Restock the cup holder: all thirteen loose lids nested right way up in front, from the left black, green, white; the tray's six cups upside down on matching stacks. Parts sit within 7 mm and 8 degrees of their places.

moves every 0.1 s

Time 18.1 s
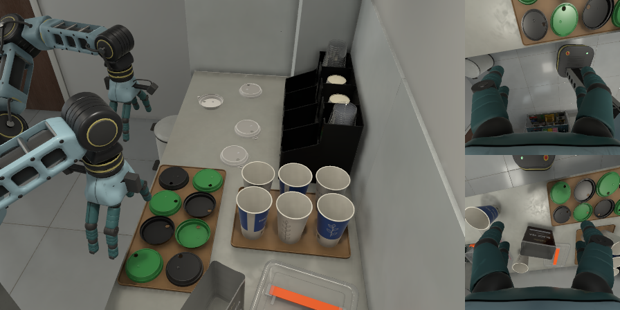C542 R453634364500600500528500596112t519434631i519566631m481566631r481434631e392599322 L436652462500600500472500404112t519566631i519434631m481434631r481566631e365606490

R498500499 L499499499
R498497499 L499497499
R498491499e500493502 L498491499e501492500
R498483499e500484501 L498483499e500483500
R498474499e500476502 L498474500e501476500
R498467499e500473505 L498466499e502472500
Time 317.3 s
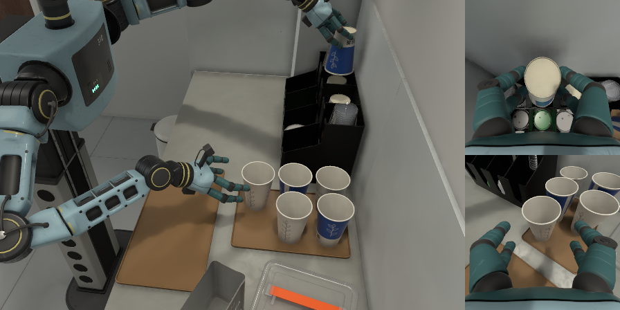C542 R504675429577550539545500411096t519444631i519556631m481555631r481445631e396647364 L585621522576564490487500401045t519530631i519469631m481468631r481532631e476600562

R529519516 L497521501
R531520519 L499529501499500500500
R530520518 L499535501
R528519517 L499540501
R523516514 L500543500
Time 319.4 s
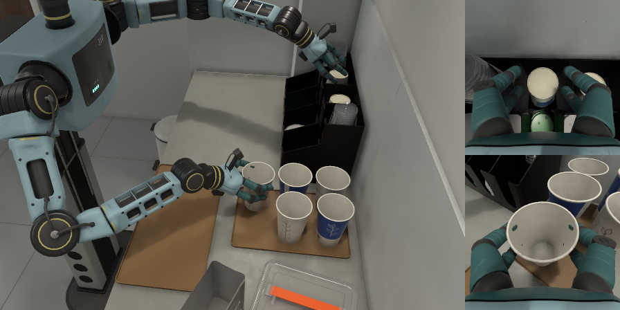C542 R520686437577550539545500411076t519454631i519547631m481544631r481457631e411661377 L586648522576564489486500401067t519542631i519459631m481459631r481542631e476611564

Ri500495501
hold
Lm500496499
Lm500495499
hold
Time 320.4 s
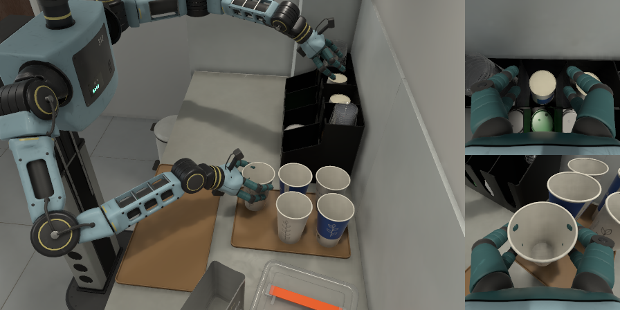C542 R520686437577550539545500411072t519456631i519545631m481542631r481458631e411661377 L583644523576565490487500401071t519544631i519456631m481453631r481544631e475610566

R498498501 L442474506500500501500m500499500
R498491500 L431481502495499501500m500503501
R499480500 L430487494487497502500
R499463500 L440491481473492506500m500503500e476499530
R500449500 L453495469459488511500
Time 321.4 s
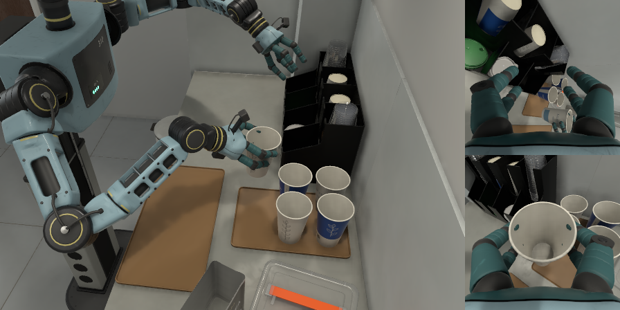C542 R522655440577551540536517408070t519457631i519544631m481541631r481459631e421656376 L546637502564560451526424441072t519544631i519456631m481456631r481544631e462611587

R510470514542527524500 L471499450449487533500
R511475515545531526500 L474499453455489533500e505513494
R512477516546532527500 L478499461463492530500e504510495
R512479517546533527500 L484499473475495520500
R512480518547533527500 L490499485486498511500
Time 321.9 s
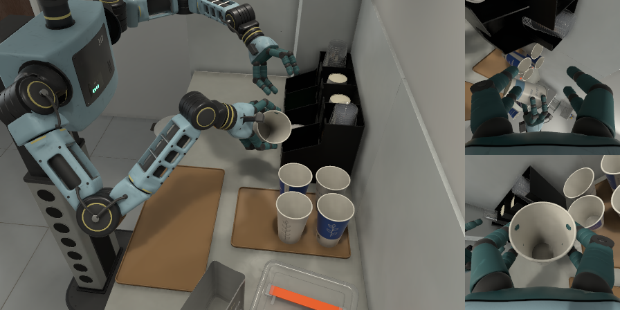C542 R527645446575553540483573434070t519457631i519544631m481541631r481459631e432661391 L537637486550550430562422488072t519544631i519456631m481456631r481544631e463616585

R513480519547534527500e526506552
R513480518546534527500e525502553
R512482517541531526500e522498547
R509484515535527522500e519492530
R506489510524518515500e513492514
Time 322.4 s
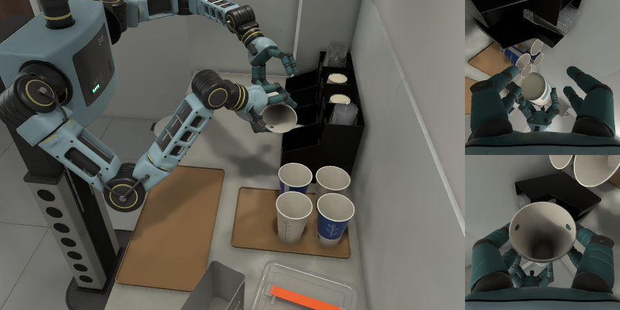C542 R532638453573556540440580499070t519457631i519543631m481541631r481459631e441661409 L537637485549549428564423491072t519544631i519456631m481456631r481544631e463617585

hold
hold
hold
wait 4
L498500499
L498500498
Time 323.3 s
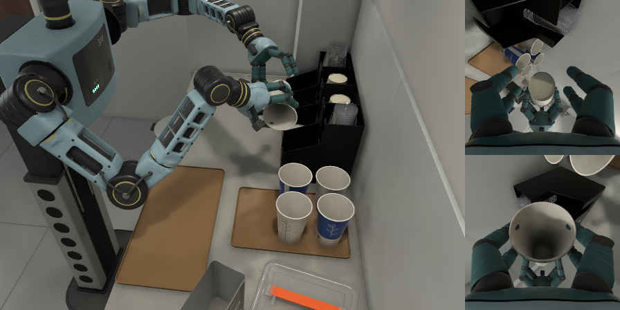C542 R533637454572556541436577508070t519457631i519543631m481541631r481459631e443660410 L537637485549549428564423491072t519544631i519456631m481456631r481544631e463617585

hold
hold
hold
L496499489501498500500
L493499480502496500500
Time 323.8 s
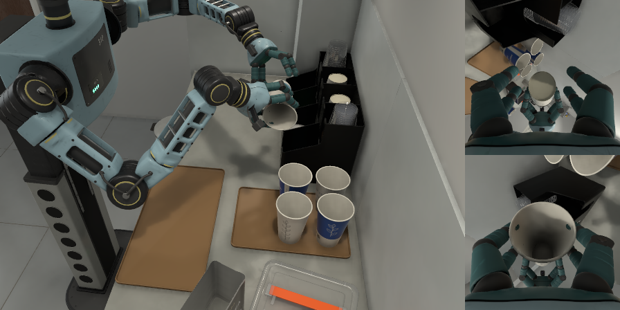C542 R533637454572556541436577508070t519457631i519543631m481541631r481459631e443660410 L536637483550550429564424491072t519544631i519456631m481456631r481544631e463617585

L492499474
R498499499 L493499474501497500500
L495499477
L496499481
L497499487
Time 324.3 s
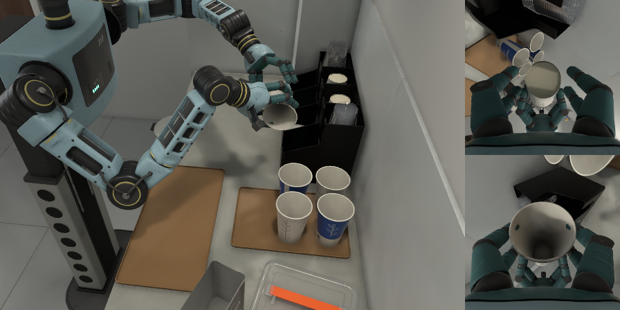C542 R533637454572556541436577508070t519457631i519543631m481541631r481459631e443660410 L534637474552551431564424492072t519544631i519456631m481456631r481544631e468617579

hold
hold
hold
hold
Lt500488500i500512500m500512500r500489500
hold
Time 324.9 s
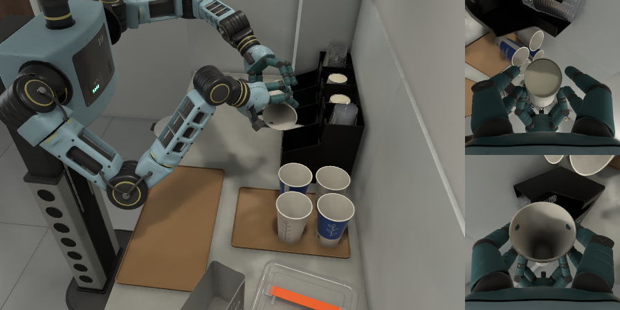C542 R533637454572556541436577508070t519457631i519543631m481541631r481459631e443660410 L534637473552550431564424492060t519538631i519461631m481461631r481540632e469617578

Lt500488500i500512500m500512500r500489500
Lt500495500i500505500m500505500r500490500
Rt500505501i500493500m500496500r500504500 Lt500501500i500505500m500499500r500499500
Lt500498499i500504499m500505499r500497499
Lt500496499i500505499m500507499r500496499
Lr500495499
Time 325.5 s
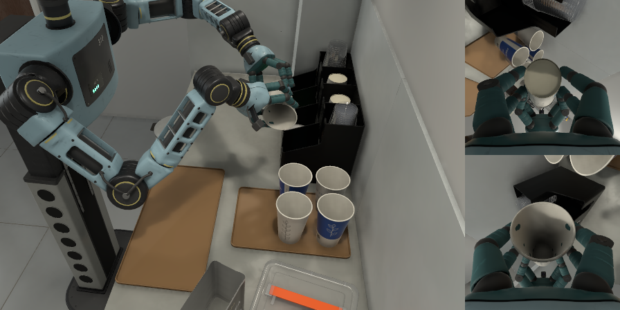C542 R533637454572556541436577508067t519459632i519542631m481540632r481461632e443660410 L534637473552551431564424492047t519532631i519469631m481467631r481534631e469617578

hold
Lt500497500
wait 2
Rt500501500i500498500m500499500r500501500
Rt500499500i500501500m500501500r500499500
Rt500497500i500503500m500503500r500497500
Rt500495500i500505500m500505500r500495500
Rt500490500i500510500m500512500r500488500
Rt500488500i500512500m500515500r500485500
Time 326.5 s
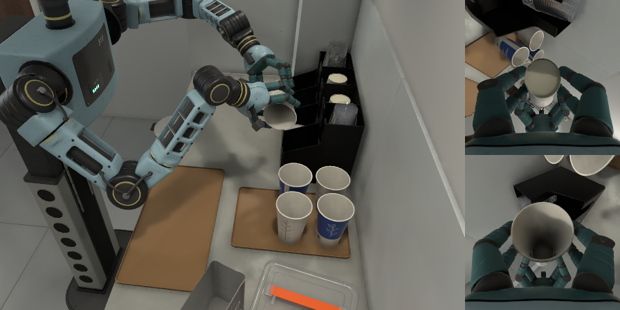C542 R533637454572556541436577508081t519451632i519548632m481547632r481453632e443660410 L534637473552551431564424492045t519531631i519469631m481468631r481533631e469617578

Rt500491499
Rt500495499r500493499
hold
hold
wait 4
R492494496500501500500
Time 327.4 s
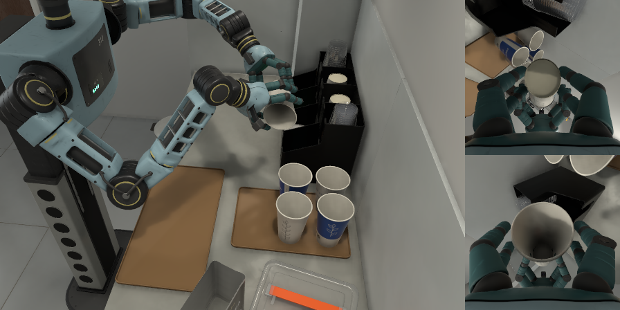C542 R533637454572556541436577508095t519444631i519555631m481556632r481444631e443660410 L534637473552550431564424492045t519531631i519469631m481468631r481533631e469617578

R481486489
R469478480500500499500 L500496504506502495500
R460474471498498498500 L501491512517505486500
R463485463490491493500 L503485521529508478500
R475507457477480486500e474506460 L505480528539511472500e499472502
